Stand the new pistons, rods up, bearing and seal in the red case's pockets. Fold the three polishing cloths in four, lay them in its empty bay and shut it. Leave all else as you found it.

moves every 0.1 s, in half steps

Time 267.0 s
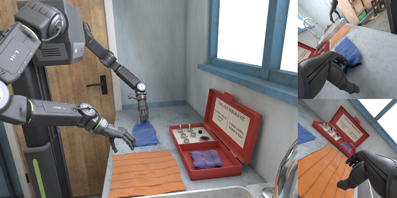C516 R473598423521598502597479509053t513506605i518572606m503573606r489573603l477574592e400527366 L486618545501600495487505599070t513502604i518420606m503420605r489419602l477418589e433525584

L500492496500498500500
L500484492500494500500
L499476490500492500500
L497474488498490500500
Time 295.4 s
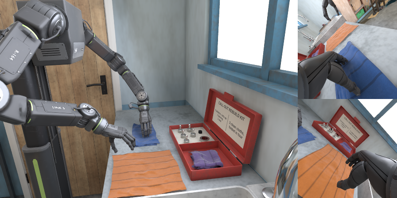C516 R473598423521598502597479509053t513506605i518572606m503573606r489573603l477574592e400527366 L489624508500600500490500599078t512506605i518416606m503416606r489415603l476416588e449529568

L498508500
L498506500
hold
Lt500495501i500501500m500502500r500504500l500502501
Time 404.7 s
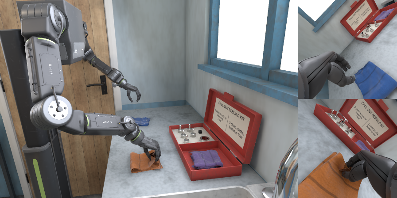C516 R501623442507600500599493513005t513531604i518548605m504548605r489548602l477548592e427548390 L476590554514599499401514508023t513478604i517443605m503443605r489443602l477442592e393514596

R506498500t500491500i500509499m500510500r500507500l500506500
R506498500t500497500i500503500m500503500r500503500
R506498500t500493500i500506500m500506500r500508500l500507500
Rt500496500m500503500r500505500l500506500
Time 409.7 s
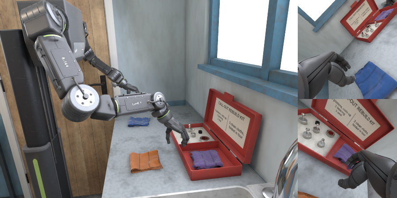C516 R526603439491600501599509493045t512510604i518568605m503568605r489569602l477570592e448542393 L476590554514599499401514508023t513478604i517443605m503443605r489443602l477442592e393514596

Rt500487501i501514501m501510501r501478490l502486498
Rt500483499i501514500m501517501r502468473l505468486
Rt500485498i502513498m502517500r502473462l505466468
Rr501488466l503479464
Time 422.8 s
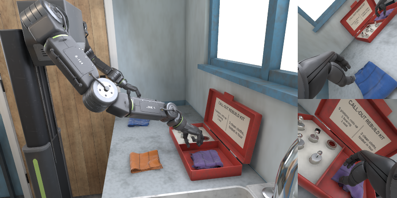C516 R547612448511599501599489510039t513513605i521565606m506566606r492534554l482533549e460541409 L476590554514599499401514508023t513478604i517443605m503443605r489443602l477442592e393514596

R502500498i499507499r500500501
R502500496t500498500
R504498496
hold
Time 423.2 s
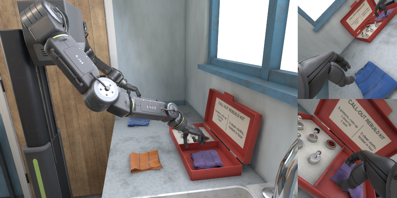C516 R547612447511599501599489510052t513507605i520571605m505571605r492534555l482533550e460540409 L476590554514599499401514508023t513478604i517443605m503443605r489443602l477442592e393514596

hold
hold
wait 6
R498506498502500496500
R498512498502500492500
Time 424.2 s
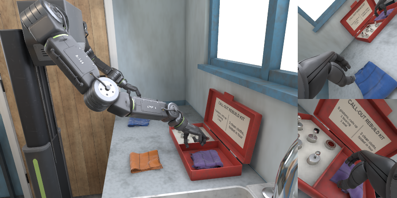C516 R548612447511599501599489510052t513507605i520572605m505571605r492534555l482533550e460540409 L476590554514599499401514508023t513478604i517443605m503443605r489443602l477442592e393514596

R496516498501500488500
R496518498501500486500
R496518498501500484500
R496518498503500486500
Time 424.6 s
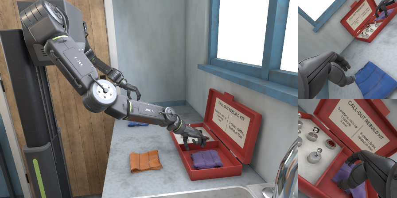C516 R548615447519598502598481510052t513507605i520572605m505571605r492534555l482533550e458543412 L476590554514599499401514508023t513478604i517443605m503443605r489443602l477442592e393514596

R496516498501500490500
R496514498502500494500
R496512498
R496510498
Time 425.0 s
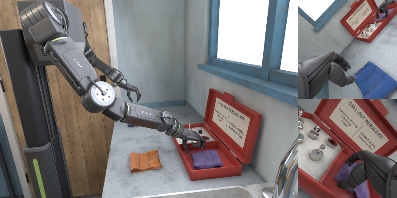C516 R548618447523597503597477509052t513507605i520572605m505571605r492534555l482533550e456544414 L476590554514599499401514508023t513478604i517443605m503443605r489443602l477442592e393514596

R498510498
R498510498
R496510498
R496508498
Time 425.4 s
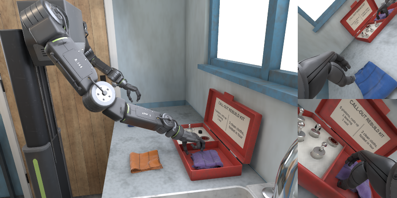C516 R547620447524597503597476509052t513507605i520572605m505571605r492534555l482533550e457544416 L476590554514599499401514508023t513478604i517443605m503443605r489443602l477442592e393514596

R498508498
R502506498
R506502498
R508500500
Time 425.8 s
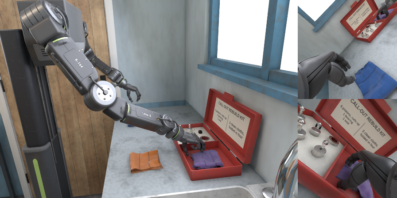C516 R548621447523597503597476509052t513506605i520572605m505571605r492534555l482533550e457544418 L475590554514599499401514508023t513478604i517443605m503443605r489443602l477442592e393514596

R510500499
R510500499
R510500499
R510500499t500502500
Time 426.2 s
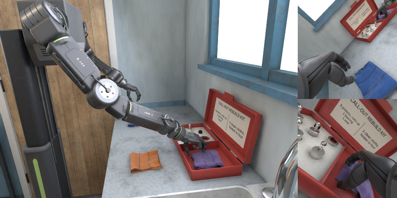C516 R549621448523597503597477509053t513506605i520572605m505571605r492534555l482533550e459542420 L476590554514599499401514508023t513478604i517443605m503443605r489443602l477442592e393514596

R510500499
R510500499
R510500499t500502500
R508500498
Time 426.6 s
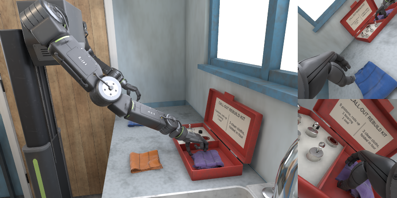C516 R551621448523597503597477509052t512506604i520572605m505571605r492534555l482533550e462541422 L475590554514599499401514508023t513478604i517443605m503443605r489443602l477442592e393514596

hold
R502498498t500502500
R500498498500500498500
Rt500502500
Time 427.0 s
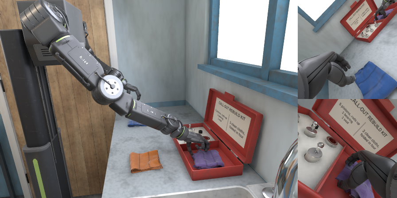C516 R552621448523597503597477509051t513507604i520572605m505571605r492534555l482533550e463540423 L476590554514599499401514508023t513478604i517443605m503443605r489443602l477442592e393514596

hold
hold
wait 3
R498498496t500499500
hold
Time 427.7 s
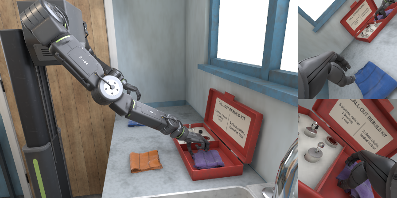C516 R552621448524597503597476509050t513508604i520572605m505571605r492534555l482533550e462541423 L476590554514599499401514508023t513478604i517443605m503443605r489443602l477442592e393514596

hold
Rt500499500
hold
hold
Rt500498500
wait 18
Rt500499501
hold
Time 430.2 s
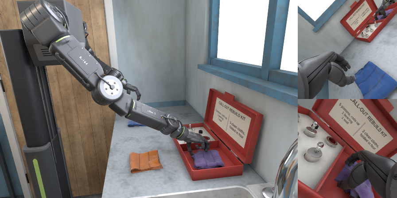C516 R552621448524597503597476509052t512507605i520572605m505571605r492534555l482533550e462541423 L476590554514599499401514508023t513478604i517443605m503443605r489443602l477442592e393514596

hold
hold
hold
Rt500498499
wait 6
Rt500499500
hold
Rt500501500i500499500m500498500
R500494498t500505500i500493500m500495500
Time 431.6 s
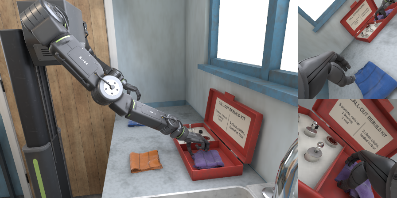C516 R552621448524597503597476509051t513507604i520571605m505570605r492534555l482533550e462541423 L476590554514599499401514508023t513478604i517443605m503443605r489443602l477442592e393514596

R498488498500500504500i500490500m500495500
R498484498498500506500t500505500i500495500m500495500
R496484496498500508500t500504500i500496500m500495500
R496484498498500508500t500504500m500496500
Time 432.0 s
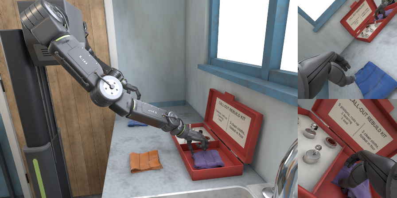C516 R552619448520598502597480510037t513513604i520563605m505564605r492534555l482533550e462540420 L476590554514599499401514508023t513478604i517443605m503443605r489443602l477442592e393514596

R496486498500500508500t500504500
R496488498501500510500i500498500m500498500
R494490498499500512500t501510499i499495499m500494499r500500499l501500499
R492494498499500514500t499500500i500500499m500499500r500500501l501500500
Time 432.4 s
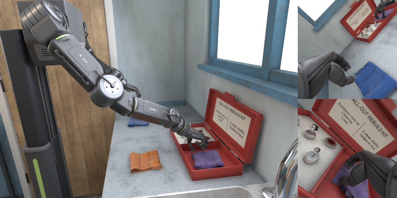C516 R551617448514599501599486509026t513520604i519559605m505559605r492534555l482533549e463540417 L476590554514599499401514508023t513478604i517443605m503443605r489443602l477442592e393514596

R492496500499500514500t500499500i500502500m500501500r500500501
R492502500499500514500m500503500l500500501
R494504498499500512500t500499500
R496506498498500508500
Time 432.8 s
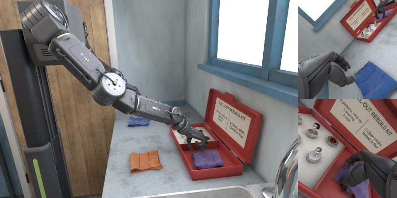C516 R550618448507600501599493509031t513517604i520561605m505562605r492534556l482533550e465538417 L476590554514599499401514508023t513478604i517443605m503443605r489443602l477442592e393514596

R496508498500500506500r500500499
R496510498
R496510498500500502500
R498510498
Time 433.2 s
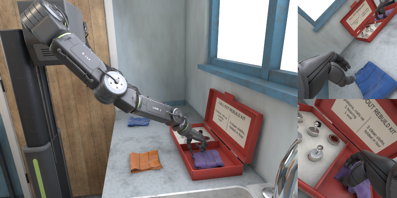C516 R550620448504600500599495510032t513517604i520561605m505562605r492534555l482533550e466537419 L476590554514599499401514508023t513478604i517443605m503443605r489443602l477442592e393514596

R498510498
R498512498500500502500
R498512498
R498512498
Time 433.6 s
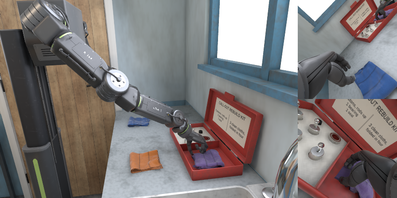C516 R550622448504600500599496510032t513517604i520561605m505562605r492534555l482533550e468536422 L476590554514599499401514508023t513478604i517443605m503443605r489443602l477442592e393514596

R498510498500500502500
R498508498
hold
hold
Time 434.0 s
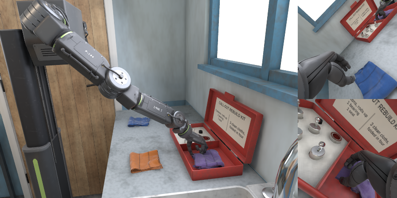C516 R550623448503600501600497510031t512517604i520561605m505561605r492534555l482533550e469535426 L475590554514599499401514508023t513478604i517443605m503443605r489443602l477442592e393514596

Rm500501501
hold
Rt501500501
Rm500501501
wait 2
Rt501502500i500499500m500499501
Rt501507499i500498500m500498500
Rt501514497i500494499m500494498r500500498l500500498
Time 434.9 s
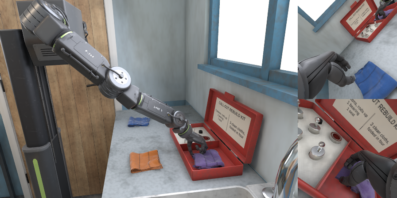C516 R550623448503600500600497510029t512519605i520561605m505560605r492534555l482533550e470534426 L475590554514599499401514508023t513478604i517443605m503443605r489443602l477442592e393514596

Rt502517495i499492498m500492497
Rt501510498i500495499m500495499r500500497l501500498
Rt500501500i500499500m500499501l501501498
Rt499495502r500500498
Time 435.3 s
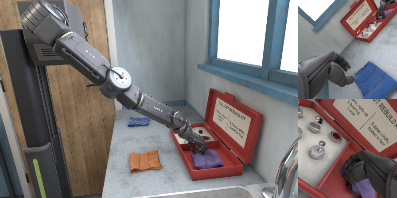C516 R550623448503600500600497510008t514533602i519554604m505553603r492534552l482533547e470534426 L476590554514599499401514508023t513478604i517443605m503443605r489443602l477442592e393514596

Ri500501501r500500498l500500498
Rt499496501m500501501l500500499
Rt500496501i500501500m500502501
Rt500496501i500501500r500500502l500500501
Rt500495502i501501501m500502502r500500503l500500503
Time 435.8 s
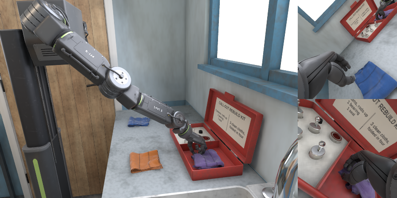C516 R550623448503600500600497510014t513528603i519555604m505554604r492534552l482534547e470534426 L475590554514599499401514508023t513478604i517443605m503443605r489443602l477442592e393514596

Rt500497502i501501501r500500504l500499504
Rt500498501i500501500m500502501
R496502496t501508498i499496499m500497499r500500501l501500500
Rt501515495i499492498m500493498r500500498l501500498
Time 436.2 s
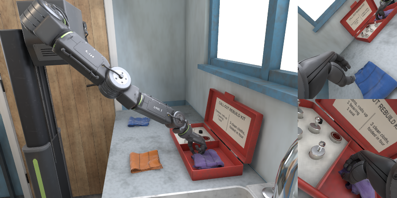C516 R550623448503600500600497510009t513531603i519553605m505553604r492534555l482533549e470534426 L475590554514599499401514508023t513478604i517443605m503443605r489443602l477442592e393514596

Rt502516494i499491498m500492498
Rt501512495i499493498m500494498r500500498l500500498
Rm500495498r500500498l500500498
Rt501510496i499494498r500500498
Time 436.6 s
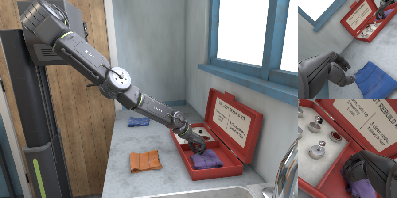C516 R550623448503600500599497510000t514537601i519550604m505549603r492533552l482533547e469535426 L475590554514599499401514508023t513478604i517443605m503443605r489443602l477442592e393514596

Rr500500498l500500498
Ri499493498m499494498r500500498
R498498498t501511495r500500498l500501498
Rr500501498
Rm500494498
Rl500501499
Ri500493498r499501499
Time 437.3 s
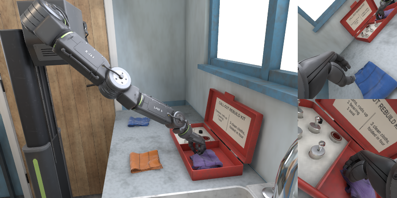C516 R550623448503600500599497510000t514537601i519549604m505548603r492534548l482535543e469535426 L476590554514599499401514508023t513478604i517443605m503443605r489443602l477442592e393514596

Rt501512495
hold
Rm500494498r500501499
hold
Ri498492497m500493497r500501499
Rt501513494
hold
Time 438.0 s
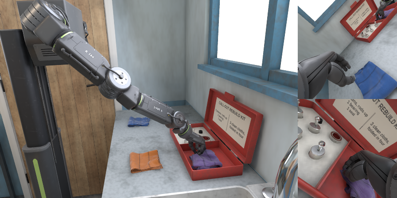C516 R550623448503600500600497510000t514537602i519549604m505547604r491536547l482535543e469535426 L476590554514599499401514508023t513478604i517443605m503443605r489443602l477442592e393514596

hold
R496494498
R496490498
R498482496
R498476496
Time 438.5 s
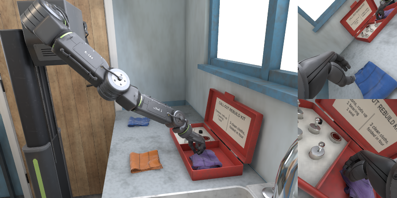C516 R550622448503600500600497509000t514537602i519548604m505547604r491536547l482535543e468536423 L476590554514599499401514508023t513478604i517443605m503443605r489443602l477442592e393514596

R498470496
R496470496
R498470496e496500464
R498470496
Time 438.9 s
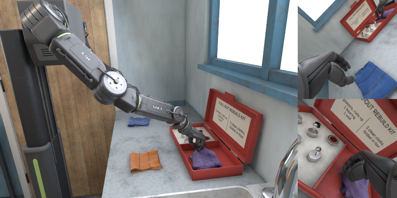C516 R550617447503600500600497509000t514537602i519548604m505547604r491536547l482535543e466537416 L476590554514599499401514508023t513478604i517443605m503443605r489443602l477442592e393514596

R498472496
R498474496
R498482498
hold
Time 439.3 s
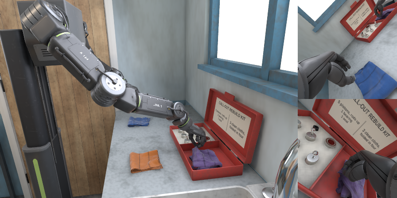C516 R550613447503600500600497509000t514537602i519548604m505547604r491536547l482535543e466537412 L476590554514599499401514508023t513478604i517443605m503443605r489443602l477442592e393514596

hold
R498498498
hold
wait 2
R498490496500500498500
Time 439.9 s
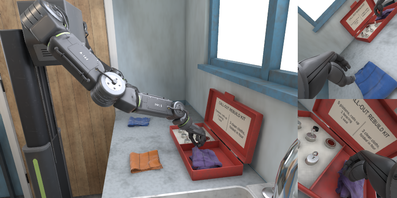C516 R550612447503600500600497510000t514537602i519548604m505547604r491536547l482535543e466537412 L476590554514599499401514508023t513478604i517443605m503443605r489443602l477442592e393514596

R496478492
R495468488500500496500
R495460484500500494500
R495458484502500494500
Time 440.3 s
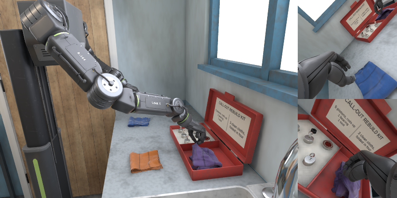C516 R550607445505600500599495509000t514537602i519548604m505547604r491536547l482535543e464537407 L476590554514599499401514508023t513478604i517443605m503443605r489443602l477442592e393514596

R495456484502500494500
R493456484502500494500
R493456484500500494500
R495456486500500494500
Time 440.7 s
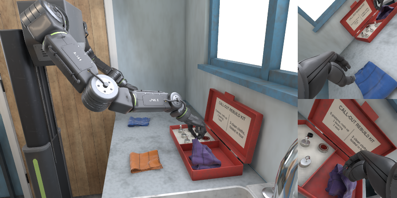C516 R549600443509600500599491509000t514537602i519548604m505547604r491536547l482535543e462537401 L476590554514599499401514508023t513478604i517443605m503443605r489443602l477442592e393514596

R495456484500500494500
R493456486502500494500
R493456484502500494500
R493454486502500494500
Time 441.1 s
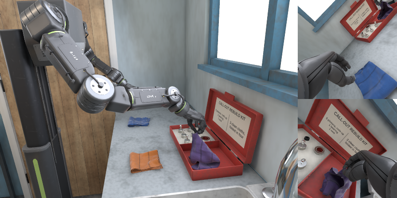C516 R548592440513599501599487509000t514537602i519548604m505547604r491536547l482535543e460536395 L476590554514599499401514508023t513478604i517443605m503443605r489443602l477442592e393514596

R493452488502500494500e494486470
R491450488502500492500e494486468
R489448491502500492500
R489446491500500492500
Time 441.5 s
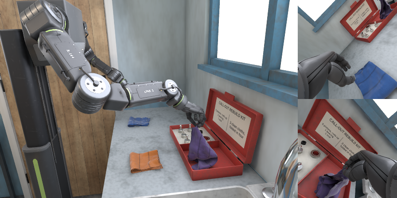C516 R547584439517599502598483509000t514537602i519548604m505547604r491536547l482535543e458534390 L476590554514599499401514508023t513478604i517443605m503443605r489443602l477442592e393514596

R490444493500500492500
R490444493502500492500
R490444493502500492500
R490444493502500492500
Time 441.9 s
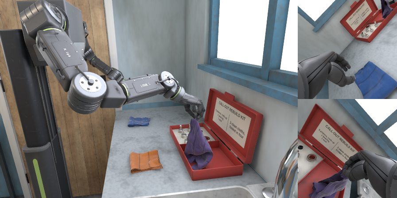C516 R546574438522598502597478509000t514537602i519548604m505547604r491536547l482535543e457532386 L476590554514599499401514508023t513478604i517443605m503443605r489443602l477442592e393514596

R489442491502500492500
R489442491501500490500
R490444493501500490500
R488444493500498492500
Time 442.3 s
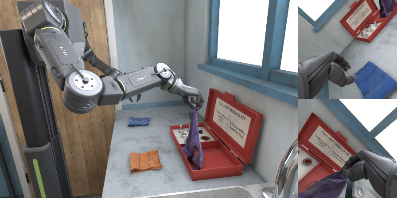C516 R545565437527596502596473509000t514537602i519548604m505547604r491536547l482535543e455531382 L476590554514599499401514508023t513478604i517443605m503443605r489443602l477442592e393514596

R488444495500498492500
R488444493502498492500
R488444495501498490500
R486444495501498490500e499482478
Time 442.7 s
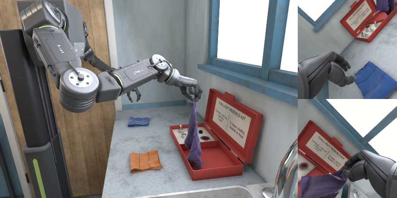C516 R543555436532595503594468510000t514537602i519548604m505547604r491536547l482535543e454528378 L476590554514599499401514508023t513478604i517443605m503443605r489443602l477442592e393514596

R486444497501498490500e499480478
R484444499501496490500
R484444499501496490500
R484444499501496490500
